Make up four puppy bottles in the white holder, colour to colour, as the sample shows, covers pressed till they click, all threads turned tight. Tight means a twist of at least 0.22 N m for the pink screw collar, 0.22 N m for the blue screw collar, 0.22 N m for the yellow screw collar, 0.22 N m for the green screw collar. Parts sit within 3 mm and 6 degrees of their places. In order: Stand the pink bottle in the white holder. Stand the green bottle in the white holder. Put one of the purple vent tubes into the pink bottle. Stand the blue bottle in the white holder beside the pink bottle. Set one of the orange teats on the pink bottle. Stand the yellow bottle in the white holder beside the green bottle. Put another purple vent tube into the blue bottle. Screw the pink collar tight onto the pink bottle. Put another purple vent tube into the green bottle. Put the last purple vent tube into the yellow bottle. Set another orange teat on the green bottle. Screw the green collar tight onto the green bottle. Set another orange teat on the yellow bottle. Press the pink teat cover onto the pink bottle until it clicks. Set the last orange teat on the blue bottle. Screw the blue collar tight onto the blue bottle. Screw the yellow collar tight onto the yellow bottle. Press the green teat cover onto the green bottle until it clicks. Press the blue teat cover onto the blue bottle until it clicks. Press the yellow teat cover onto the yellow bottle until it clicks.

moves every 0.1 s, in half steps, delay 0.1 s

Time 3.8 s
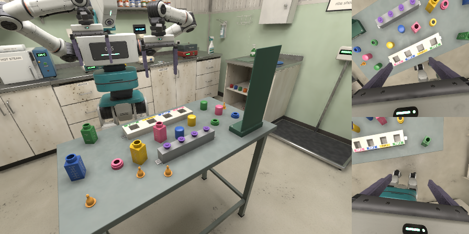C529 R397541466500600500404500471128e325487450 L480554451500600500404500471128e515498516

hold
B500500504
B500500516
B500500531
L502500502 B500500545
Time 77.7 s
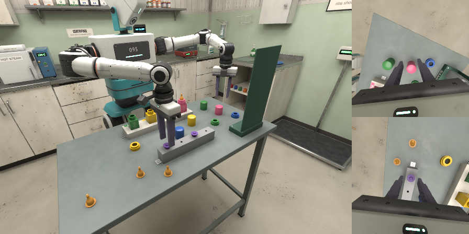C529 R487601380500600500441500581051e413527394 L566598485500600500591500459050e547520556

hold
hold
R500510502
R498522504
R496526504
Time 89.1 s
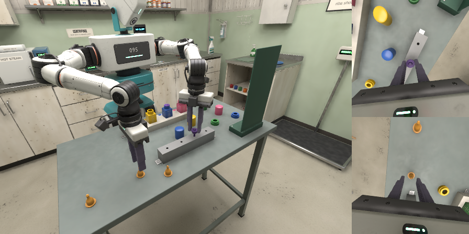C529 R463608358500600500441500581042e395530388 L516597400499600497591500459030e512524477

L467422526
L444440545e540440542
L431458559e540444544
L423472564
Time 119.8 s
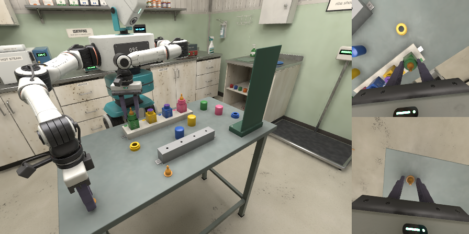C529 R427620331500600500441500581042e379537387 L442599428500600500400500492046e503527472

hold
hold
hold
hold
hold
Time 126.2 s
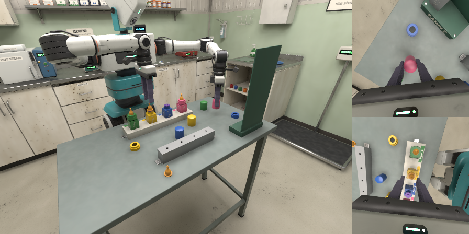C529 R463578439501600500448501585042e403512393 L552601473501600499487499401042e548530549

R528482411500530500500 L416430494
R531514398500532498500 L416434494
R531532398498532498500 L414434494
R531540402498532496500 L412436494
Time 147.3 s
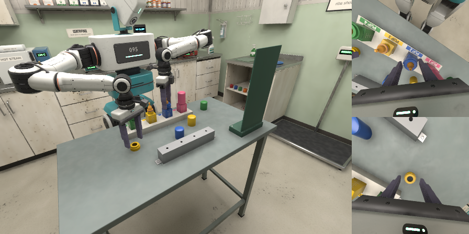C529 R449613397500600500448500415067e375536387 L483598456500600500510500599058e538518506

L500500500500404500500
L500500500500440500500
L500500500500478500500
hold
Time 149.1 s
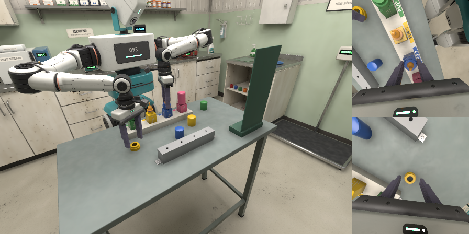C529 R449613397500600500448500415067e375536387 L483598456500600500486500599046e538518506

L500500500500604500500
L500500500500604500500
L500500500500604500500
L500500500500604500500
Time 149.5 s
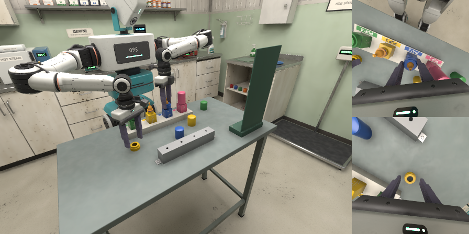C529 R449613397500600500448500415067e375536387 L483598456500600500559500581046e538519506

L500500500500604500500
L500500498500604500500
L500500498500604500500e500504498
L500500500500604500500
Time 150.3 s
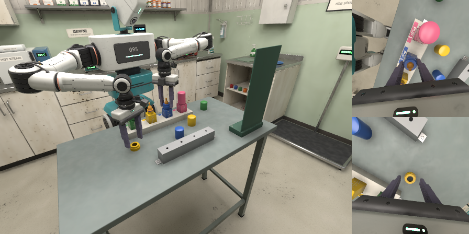C529 R449613397500600500448500415067e375536387 L483598456500600500581500441046e539522506

L500500498500604500500
L500500500500604502500
L498500500500604502500
L498500500500604500500e502498502
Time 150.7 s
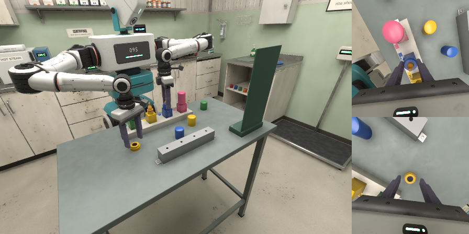C529 R449613397500600500448500415067e375536387 L483599456500600500516500401046e539524506

L498500500500604500500
L498500500500604502500
L500500500500604502500
L500500500500604502500
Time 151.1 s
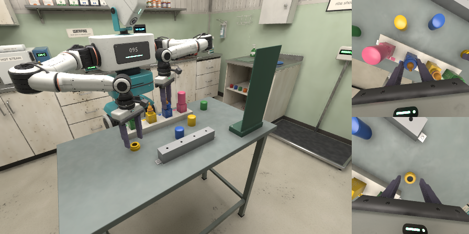C529 R449613397500600500448500415067e375536387 L483599456500600500442500419046e539525506

L498502500500604500500
L498502500500604500500e502500502
L500500500500604500500
L500500500500604502500
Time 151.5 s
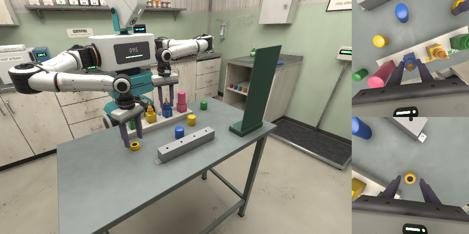C529 R449613397500600500448500415067e375536387 L483599456500600500401500483046e539525506

L500500500500604500500
L500500500500604500500
L500500500500598500512e500498500
L500500500500560500500
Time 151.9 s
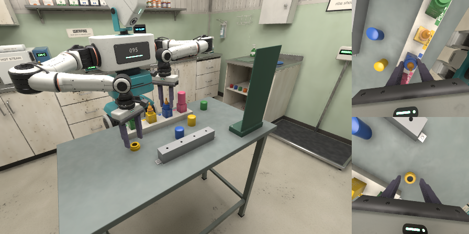C529 R449613397500600500448500415067e375536387 L483599456500600500417500556046e539526506

L500500500500522500500
hold
hold
hold
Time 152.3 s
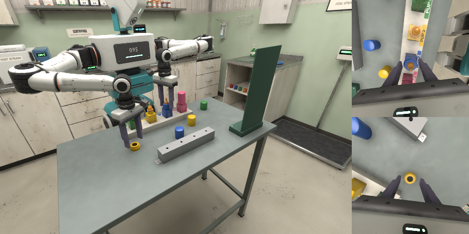C529 R449613397500600500448500415067e375536387 L483599456500600500423500564058e539526506

L500500500500492500500
L500500500500456500500
L500500500500416500500
L500500500500398500500
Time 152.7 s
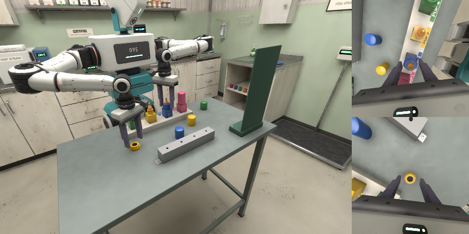C529 R449613397500600500448500415067e375536387 L483599456500600500407500536058e539526506

L500500500500394500500
L500500500500394500500e498492498
L500500500500394500500
L500500500500394500500
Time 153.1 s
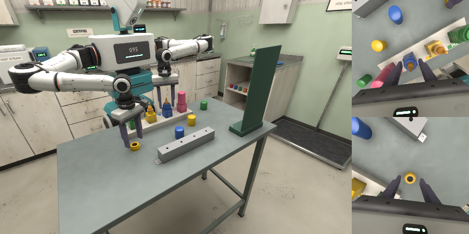C529 R449613397500600500448500415067e375536387 L483599456500600500409500458058e539525506

L500500502500394500500
L500500500500394500500
L500500500500394500500e498492498
L500500500500394500500
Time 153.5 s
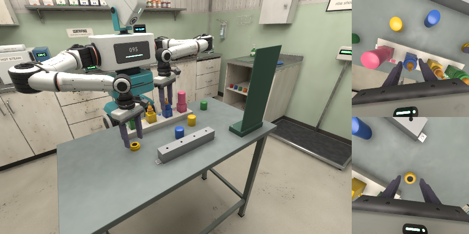C529 R449613397500600500448500415067e375536387 L483599456500600500466500406058e539524506

L500500500500402500500
L500500500500440502500
L500500500500478500500
hold
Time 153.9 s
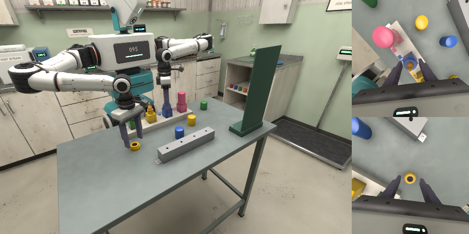C529 R449613397500600500448500415067e375536387 L483599456500600500513500401058e539524506

L500500500500502500460
L500500500500502500460
L500500500500500500460
hold
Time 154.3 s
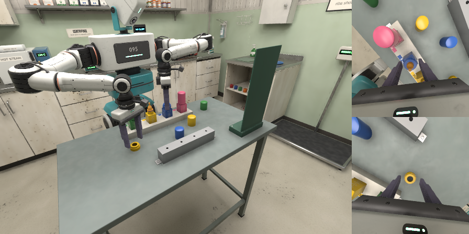C529 R449613397500600500448500415067e375536387 L483599456500600500513500401047e539524506

L500500500500500500490
L500500500500500500490
L500500500500506500490
L500500500500536500500
L500500500500570500500
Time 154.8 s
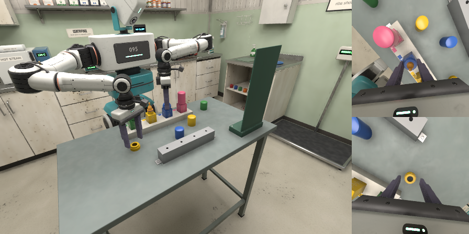C529 R449613397500600500448500415067e375536387 L483599456500600500508500400046e539524506

L500500500500586502500
L500500500500586502500
L500500500500586500500e498496498
L500500500500588500500
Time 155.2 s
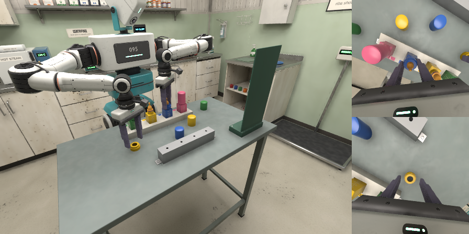C529 R449613397500600500448500415067e375536387 L483599456500600500448500415046e539525506

L500500500500588500500
L500500500500584500500
L500500500500574500500
L500500500500560500500
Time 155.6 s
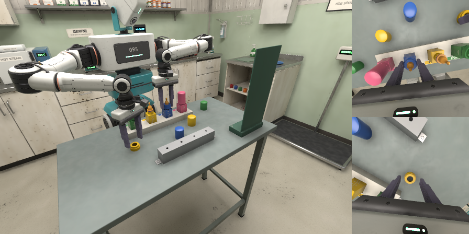C529 R449613397500600500448500415067e375536387 L483599456500600500407500462046e539526506

L500500500500544500500
L500500498500534500500
L500500500500524500500
L498500502500514500500
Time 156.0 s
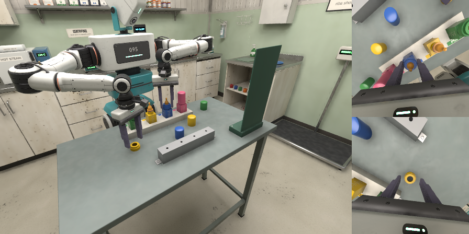C529 R449613397500600500448500415067e375536387 L483599456500600500400500491046e539526506

L500500502500510500500
L500500500500500500500
hold
hold
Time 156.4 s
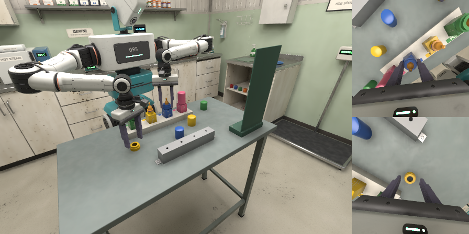C529 R449613397500600500448500415067e375536387 L483599456500600500400500492046e539526506

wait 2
R500502500
R500516502
R498530502
R498534502
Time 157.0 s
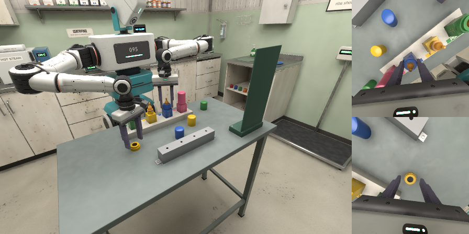C529 R449617397500600500448500415067e375537387 L483599456500600500400500492046e539526506

R500530500
R500520500
R500508500
hold
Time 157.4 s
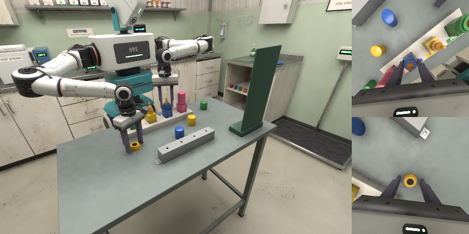C529 R449621398500600500448500415067e376539387 L483599456500600500400500492046e539526506

R500500500500500500460 L500500500500500500521
R500500500500500500460
R500500500500500500460
hold
hold
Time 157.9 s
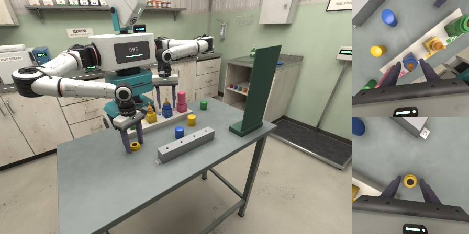C529 R448621398500600500448500415067e376539387 L483599456500600500400500492067e539526506

hold
hold
hold
R500500500500500500460
R500500500500500500490
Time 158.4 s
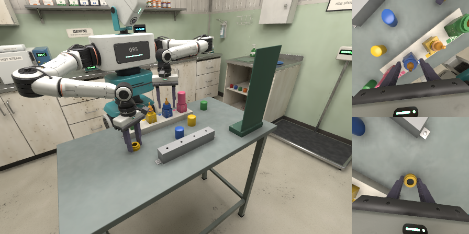C529 R448621398500600500448500415046e376539387 L483599456500600500400500492067e539526506

R500500500500500500490
R500500500500500500490
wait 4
R502468508500492500500 L500468500
R505436518500482500500 L500436500500498500500
R512418535500474500500 L504412504500488500500
R517416553500468500500 L512404507500478500500
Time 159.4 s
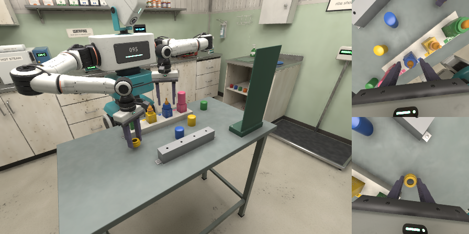C529 R450610402501600500458500409046e376535386 L483587456500600500401500489067e539520507

R519416565500464502500 L529408519500472500500
R521418569500464502500 L548422530502470500500
R522418571502464502500e548456504 L568450543502468500500e526480575
R522420571502464500500 L583480550500468500500e528496591
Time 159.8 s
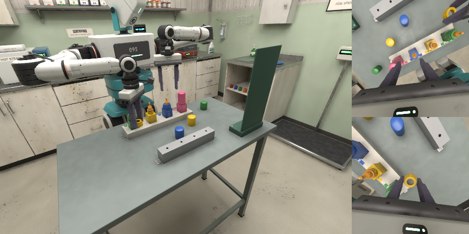C529 R454594414500600499481499402046e385526387 L491571461500600500405500470067e543513518

R524424573500464500500 L587508554500468500500e529514599
R524432577500464500500 L587524554502468500500e523524595
R526452581502466500500 L585534552502468500500e514526589
R524480579502468502500 L583540550500468498500
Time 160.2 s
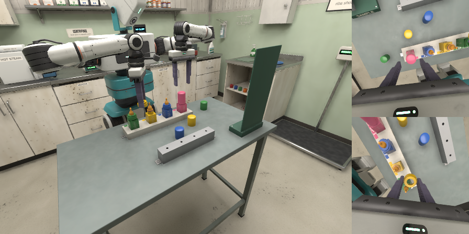C529 R459577433500600499511499401046e398518390 L512575474499600500417499445067e547517540

R519528561500468502500 L581546550500468498500
R514570537500468500500 L578550548502468498500
R505578518502478498500 L576554544502468498500
R502562504502488498500 L572560543500468500500
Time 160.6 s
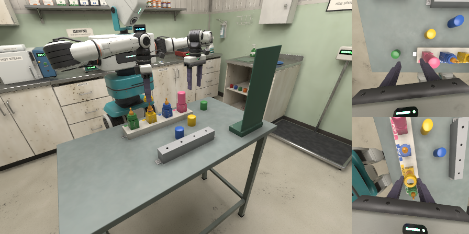C529 R462588442500600500532500405046e407524392 L529585485500600500433500426067e547524557

R500536500 L562572539500468500500
R500514500 L552578534500470498500
R500504500 L533570520500474498500
L514554509500482498500
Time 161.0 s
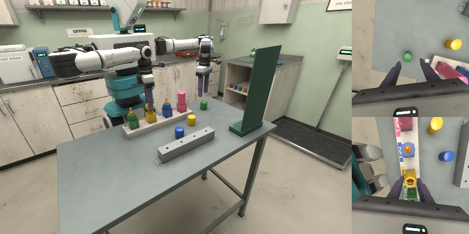C529 R462593443500600500535500406046e407527391 L540600491500600500449500414067e545530567

L504530502500490498500
hold
R500500500 L500500500500500500500
hold
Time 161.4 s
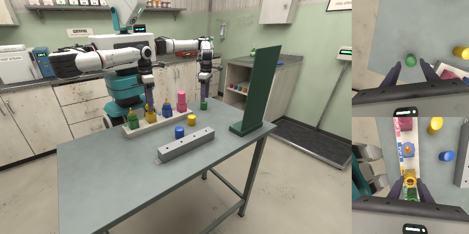C529 R462593443500600500534500406046e407527391 L541605492500600500455500411067e545531567

hold
R500504498
R500508498500502500500
R500512500500516500500
R500512500500530500500
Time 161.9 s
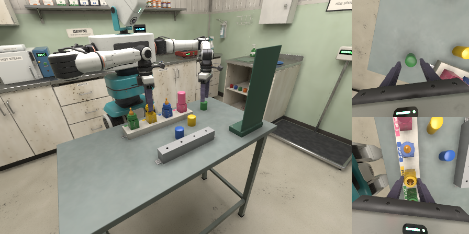C529 R462594442500600500530500404046e407527391 L541605492500600500454500411067e545531567

R500512500500536500500
R500510500500534500500
R500506500500520500500
hold
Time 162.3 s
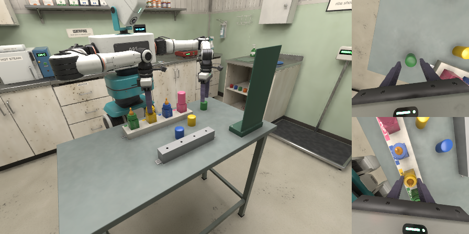C529 R462596442500600500508500400046e407529391 L541605492500600500454500411067e545531567

hold
R500502500500500500500
R500504500500508500500
R500504500500546500500
R500502500500586500500e500496500
